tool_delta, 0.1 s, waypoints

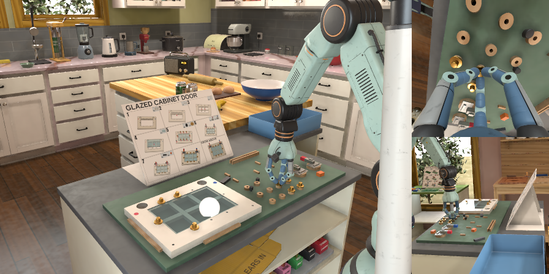R 252 542 1029, -1 100 0, -55 -1 84, 7, tips 0 -11 146, 9 5 147, -11 6 146. Base. Camera 586, 0 35 94, 100 0 0

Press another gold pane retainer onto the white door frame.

R500500499500500500493t500507496i489494494m510495494 B499500500
